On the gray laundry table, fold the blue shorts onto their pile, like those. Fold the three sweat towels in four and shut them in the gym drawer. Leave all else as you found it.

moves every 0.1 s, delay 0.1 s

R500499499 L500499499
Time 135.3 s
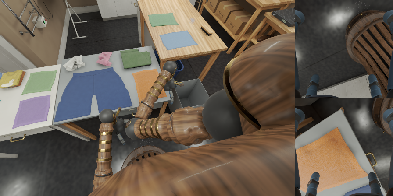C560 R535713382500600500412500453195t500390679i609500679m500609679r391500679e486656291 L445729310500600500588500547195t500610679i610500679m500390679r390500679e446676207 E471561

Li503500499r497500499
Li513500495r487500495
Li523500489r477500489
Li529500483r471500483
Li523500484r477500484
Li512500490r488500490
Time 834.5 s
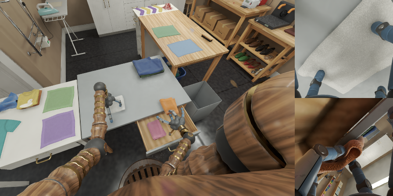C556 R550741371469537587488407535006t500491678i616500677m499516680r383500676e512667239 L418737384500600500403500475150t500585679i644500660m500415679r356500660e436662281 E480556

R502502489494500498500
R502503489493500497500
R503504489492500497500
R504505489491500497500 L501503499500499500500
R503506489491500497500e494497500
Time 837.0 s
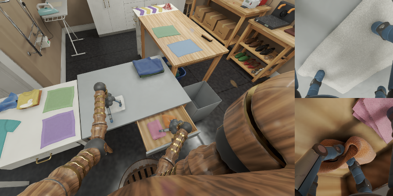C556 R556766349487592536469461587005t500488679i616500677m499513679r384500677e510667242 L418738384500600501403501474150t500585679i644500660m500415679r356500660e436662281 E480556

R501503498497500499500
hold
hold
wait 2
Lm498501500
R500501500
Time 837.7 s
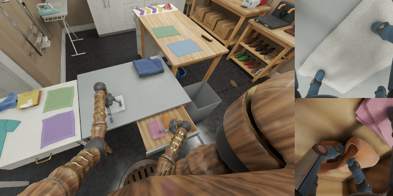C556 R556767348488594532468466588005t500488679i616500677m499513678r384500677e510667243 L418738384500600501403500474150t500585679i644500660m500415679r356500660e436662281 E480556

hold
Lt500497500
Lm499501500
hold
Rt500533476m501457464 Lt500498500
R500497499t500522483i508500496m501468475r492500496
R500495499t500501494i519500490m501494492r480500489
R500496499t500485499i523500486m501513500r478500487
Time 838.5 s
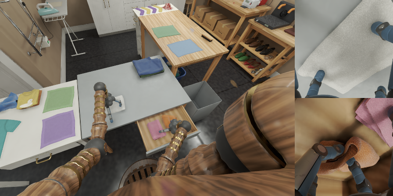C556 R556767348488594532468466588006t500487679i620500675m499513678r380500675e510667243 L418738384500600501403500474150t500584679i644500660m500415678r356500660e436662281 E480556

R500498499499500499500t500484500i520500486m501517501r480500487
R500499500498500499500t500485501i511500491m501518503r487500489 Lm499502501
R500499500497500499500t500494501i509500493m500509502
Rt500500501m500502501
R500501500498500500500m500498500
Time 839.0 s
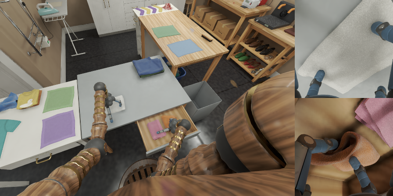C556 R556766348490595529468469590042t500469679i644500659m500531679r356500658e511668244 L418738384500600501403500474150t500584679i644500660m500415679r356500660e436662281 E480556

R499501500498500499500m500498500r499500500
R500500499498500499500r500500501
R500500499498500499500r500500501
R501499499497500499500
R500496498496500499500
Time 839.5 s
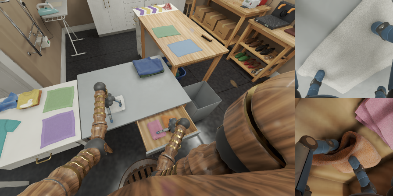C556 R556767348492597524467474591038t500471679i646500658m500529679r354500657e512668245 L418738384500600501403500474150t500585679i644500660m500415679r356500660e436662281 E480556

R500492498495500498500
R501488498494500498500 Lt500499500
R501484499494500498500e501502507
R500480500495500498500r499500499
R499477500497500499500
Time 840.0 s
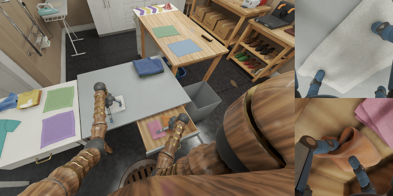C556 R557761347495599516467484593038t500471679i646500658m500529679r355500658e512669247 L418737384500600501403501474150t500585679i644500660m500415679r356500660e436662281 E480556

R500474502
R501473504499500500500
R501472507e504502507
R501472509498500499500e506504510 Lt500498501
R502474511497500499500e511506512
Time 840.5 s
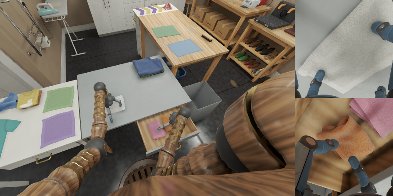C556 R557746350496599513467487593038t500471679i646500658m500529679r355500659e513669247 L418738384500600501403501474150t500585679i644500660m500415679r356500660e436662281 E480556

R502478511
R501487507499500500500
hold
hold
Lt500498500m498501500
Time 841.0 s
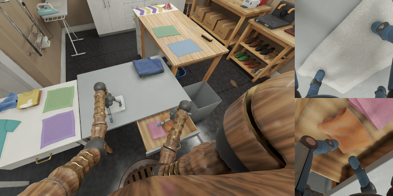C556 R557739353497599510467489594038t500471679i646500658m500529679r355500659e517671251 L418737384500600501403500474149t500585679i644500660m500415679r356500660e436662281 E480556

R500499499t500498500m500502500 L501503498
R501496502t500492500m500508500 L505505497
R503494505t500487500m500513500 L509505496
R503493506500498500500t500485500m500516500 L511505495499500500500
R503492506500496500500 L513505495
R503491507499495500500 L514505495t500497500m502496501
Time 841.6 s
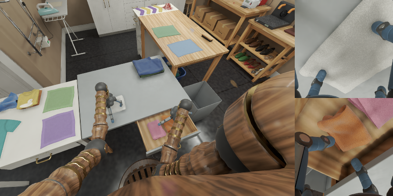C556 R558737355497599510466489593062t500458679i646500658m500540679r355500659e519672253 L421738383500600501403500474147t500586679i644500660m497419679r356500660e437662280 E480556

R503490508499493500500 L514505495
R503490510499491500500 L514505495499499500500m503495501
R503490510499491500500 L516505495m504494500
R503490511499491500500 L517505495e509501498
R503490512499490500500 L517505495m503494500
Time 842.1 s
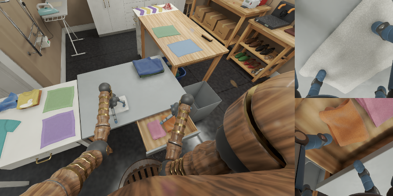C556 R560732360496600508453491588074t500453679i646500658m500547679r355500659e528675258 L428738382501600500404501473148t500585679i644500660m498418679r356500660e440663278 E480556

R503490512499490500500 L517505495
R502489513498489501500 L517505495m502495501
R502490514498489501500 L518505495500499501500t500496501
R502491515499489500500 L519505494
R501491516499488500500 L520505494m502497500
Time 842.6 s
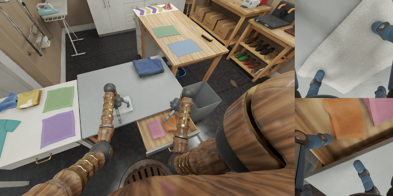C556 R561726367495600503436494577074t500453679i646500658m500547679r355500659e541677266 L437738381500600501404500473151t500585679i644500660m500415679r356500660e443664277 E480556

R501492517499488500500 L520506494499500500500t500497500
R501493518499488500500 L520506494
R501493518499488500500 L520505494
R501493518499488500500 L521505494499499500500
R500493518499488500500 L521505494m501498500
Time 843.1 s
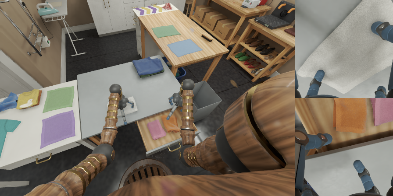C556 R562722377495600499420497560074t500453679i646500658m500547679r356500659e557677277 L447738379500600501404500472150t500585679i644500660m501414679r356500660e446665274 E480556

R499493518499488500500e530493524 L521505494
R499494518499488501500e529491525 L521505494
R499495518498487501500 L521505493
R498495518499487500500 L522505493
R497496518499488500500 L521505493499499500500m501498500
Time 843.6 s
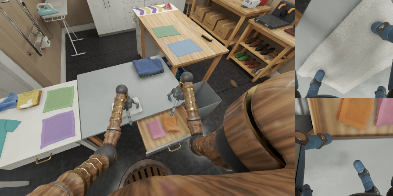C556 R562719389496600494407499537074t500453679i646500658m500547679r356500659e573672292 L459738377500600501404500471150t500585679i644500660m500415679r356500660e449665273 E480556

R495497517499489500500 L521505493
R494497517499489500500 L521505494
R494498516499489500500 L521505494t500498501m500497501
R493499515499489500500 L521505494500499500500
R492499514500489501500 L521505493
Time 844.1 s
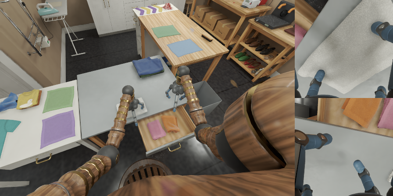C556 R559718398498600490401500516074t500453679i646500658m500547679r355500659e580666305 L470738376500600500405500470150t500585679i644500660m500416679r356500660e452665272 E480556

R492498514500490501500 L520505493
R491499513499490500500 L520506494499500500500t500496500
R491499512499490500500 L520506494m502497500
R491499511500491500500 L520505494
R491499510500492500500 L519505494499499501500t500496500
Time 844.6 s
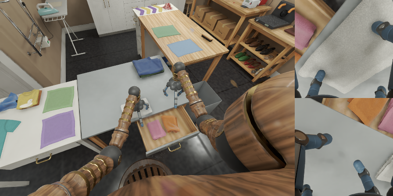C556 R555719406500599488400500496074t500453679i646500658m500547679r355500659e582660315 L480738374500600501405501469150t500585679i644500660m499415679r356500660e455665272 E480556

R491499509499492500500 L518505494
R491498508499492500500 L518505494m503497500
R491498507500493500500 L518505494
R492499506500494500500 L517505495
R494499505500494500500 L516505495499500500500
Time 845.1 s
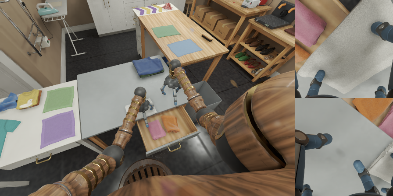C556 R550718411502599487402500482074t500453679i646500658m500547679r355500659e582656322 L490738372500600500405500467149t500584679i644500660m500415679r356500660e459664272 E480556

R496499502 L515505494
R498499500 L515505494t500497501
L514505495500499501500t500497501
L513505495
R500499499 L513505495
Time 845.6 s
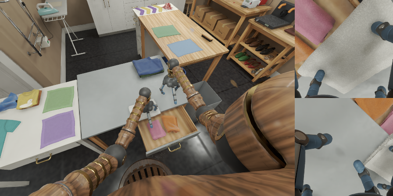C556 R549718412503599487403500477074t500453679i646500658m500547679r355500659e581656323 L497738371500600500406500467150t500585679i644500660m501415679r356500660e461663273 E480556

L512505495
L511505495499500500500
L510505496m501497500e509496503
L506505496
hold
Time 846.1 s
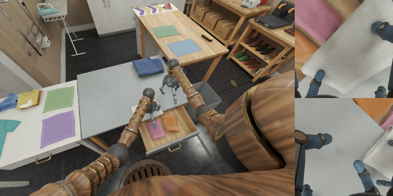C556 R549718412503599487403500477074t500453679i646500658m500547679r355500659e581656323 L504738370500600500406500466150t500585679i644500660m501415679r356500660e464662273 E480556

hold
Lm500497501
hold
Lt500497500
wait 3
L501507496
L501508494m500498500
L501507492
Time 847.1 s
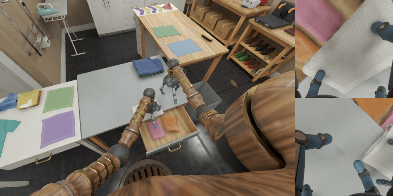C556 R549718412503599487403500477074t500453679i646500658m500547679r355500659e581656323 L504738370500600500406501466150t500585679i644500660m500415679r356500660e464662273 E480556

L501507492
L501505493
R500498498 L500501494t500498501m504499501
L500494495
L500488496m504500501
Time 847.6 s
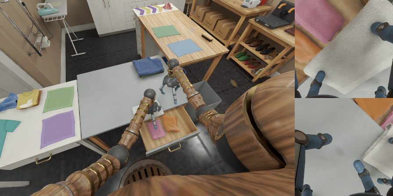C556 R549718412503599487403500477074t500453679i646500658m500547679r355500659e581656323 L504737368500600500406500466150t500583679i644500660m498413679r356500660e464663271 E480556

L500488497t500498500i502500498m501505500r498500498
L499491497t500492500i499500501m499514500r501500501
R499499499 L499493497t500486499i496500504m499524499r505500504
L499493497500499500500t500505499i504500496m499497499r496500497
L499493497503496499500i504500496r496500496
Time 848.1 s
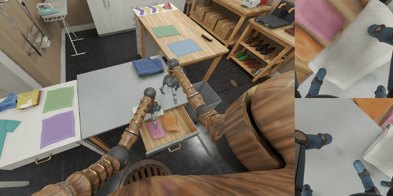C556 R548718412503599487403500477074t500453679i646500658m500547679r355500659e581656323 L504732367500600500406500466128t500574679i642500662m501426679r358500662e463664271 E480556

L499492496506492497500t500511500
L499492494508490497500i502500498r498500498
L499492494509489497500m500498500
L501492494509488496500
L501492493509488496500
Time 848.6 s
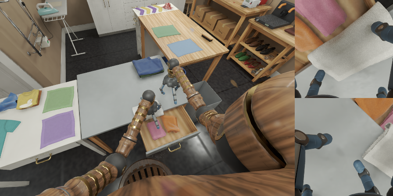C556 R548718412503599487403500478074t500453679i646500658m500547679r355500659e581656323 L504728366504599513413510451149t500585679i646500657m500415679r354500657e459669260 E480556

L501492492509487496500
L502493491510487496500
L503494490510487496500
L503495489510486496500
L503495489511486496500
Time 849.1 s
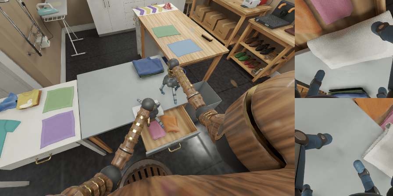C556 R549718412503599487403500477074t500453679i646500658m500547679r355500659e581656323 L505724362506595530427525436150t500585679i646500657m500415679r354500657e455673249 E480556

L503495488511486496500
L503496488511486496500
L503497488511486496500
L504497488511486495500
L504497488511486495500
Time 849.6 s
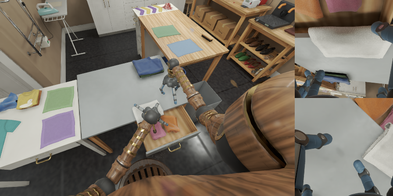C556 R549718412503599487403500477074t500453679i646500658m500547679r355500659e581656323 L508722357501586552452546425150t500585679i646500657m500415679r354500657e447677235 E480556

L504498488511486496500
L503500488511486497500
L504500488511487496500
L504502489510487496500
L504503490510487496500
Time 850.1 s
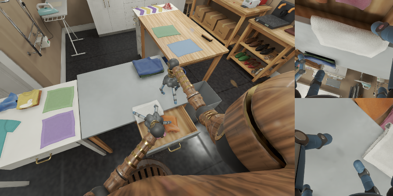C556 R549718412503599487403500477074t500453679i646500658m500547679r355500659e581656323 L509721352493575566474562426150t500585679i646500657m500415679r354500657e444677229 E480556

L504504490509488496500
L504505491509488497500
L504505492509489497500
L504505493508490497500
L503505494507490497500
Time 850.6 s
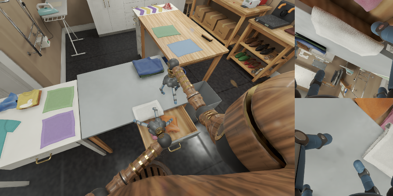C556 R549718412503599487403500477074t500453679i646500658m500547679r355500659e581656323 L511723348481563575496576435150t500585679i646500657m500415679r354500657e445677228 E480556

L503505495507490497500
L503505495506491498500
L502505495506492498500
L501504496505493498500
L501502497
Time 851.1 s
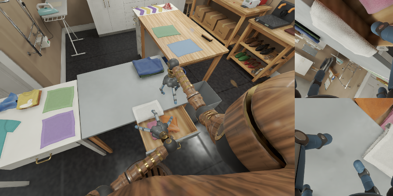C556 R548718412503599487403500477074t500453679i646500658m500547679r355500659e581656323 L513726346470555578511583446150t500585679i646500657m500415679r354500657e449677231 E480556

hold
hold
hold
Lt500494502i495500505m500503502r505500505
Lt500468507i478499517m500515507r522499517
Lt500439505i429496533m499534510r571498533
